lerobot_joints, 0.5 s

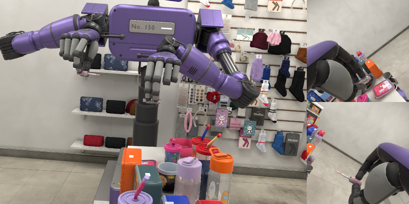R joints 71 47 -63 138 20 -103 77, 726 -280 302, 40 -7 -91, 90 -16 41, 2, tips 29 61 196, 31 100 198, 11 78 113, -17 74 100, -38 72 91. L joints 56 19 -61 123 -1 -94 60, 766 21 234, 45 -6 -89, -88 10 -46, 14, tips 27 -61 217, 41 -102 219, 11 -101 219, -17 -75 98, -39 -73 89. Torso joints 355. Camera 1954 3 455, -98 2 -20, 1 100 7
{"right_j1.pos": 70.9, "right_j2.pos": 47.2, "right_j3.pos": -63.0, "right_j4.pos": 138.0, "right_j5.pos": 20.3, "right_j6.pos": -103.3, "right_j7.pos": 77.3, "right_grip.pos": 1, "right_thumb_x.pos": 29.3, "right_thumb_y.pos": 61.4, "right_thumb_z.pos": 195.6, "right_index_x.pos": 30.9, "right_index_y.pos": 100.5, "right_index_z.pos": 197.8, "right_middle_x.pos": 11.4, "right_middle_y.pos": 78.2, "right_middle_z.pos": 112.8, "right_ring_x.pos": -17.3, "right_ring_y.pos": 74.1, "right_ring_z.pos": 100.2, "right_little_x.pos": -37.8, "right_little_y.pos": 71.8, "right_little_z.pos": 91.2, "left_j1.pos": 56.1, "left_j2.pos": 19.3, "left_j3.pos": -60.8, "left_j4.pos": 123.0, "left_j5.pos": -0.7, "left_j6.pos": -93.6, "left_j7.pos": 59.9, "left_grip.pos": 8, "left_thumb_x.pos": 26.6, "left_thumb_y.pos": -61.2, "left_thumb_z.pos": 217.3, "left_index_x.pos": 41.3, "left_index_y.pos": -101.6, "left_index_z.pos": 218.9, "left_middle_x.pos": 10.6, "left_middle_y.pos": -101.4, "left_middle_z.pos": 218.6, "left_ring_x.pos": -17.3, "left_ring_y.pos": -74.7, "left_ring_z.pos": 98.2, "left_little_x.pos": -38.9, "left_little_y.pos": -73.3, "left_little_z.pos": 89.2, "t1.pos": 354.6}

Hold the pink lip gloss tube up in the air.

{"right_j1.pos": 74.1, "right_j2.pos": 41.5, "right_j3.pos": -63.1, "right_j4.pos": 135.1, "right_j5.pos": 21.3, "right_j6.pos": -107.0, "right_j7.pos": 76.5, "right_grip.pos": 0, "right_thumb_x.pos": 30.0, "right_thumb_y.pos": 65.0, "right_thumb_z.pos": 194.2, "right_index_x.pos": 31.9, "right_index_y.pos": 96.6, "right_index_z.pos": 195.9, "right_middle_x.pos": 11.4, "right_middle_y.pos": 78.2, "right_middle_z.pos": 112.7, "right_ring_x.pos": -17.5, "right_ring_y.pos": 74.4, "right_ring_z.pos": 99.6, "right_little_x.pos": -37.0, "right_little_y.pos": 71.8, "right_little_z.pos": 91.3, "left_j1.pos": 53.4, "left_j2.pos": 25.2, "left_j3.pos": -65.0, "left_j4.pos": 129.4, "left_j5.pos": -20.4, "left_j6.pos": -81.8, "left_j7.pos": 63.7, "left_grip.pos": 0, "left_thumb_x.pos": 27.5, "left_thumb_y.pos": -73.4, "left_thumb_z.pos": 213.5, "left_index_x.pos": 40.3, "left_index_y.pos": -96.0, "left_index_z.pos": 217.0, "left_middle_x.pos": 10.9, "left_middle_y.pos": -96.2, "left_middle_z.pos": 216.9, "left_ring_x.pos": -17.5, "left_ring_y.pos": -75.0, "left_ring_z.pos": 97.7, "left_little_x.pos": -37.9, "left_little_y.pos": -72.7, "left_little_z.pos": 89.2, "t1.pos": 354.1}
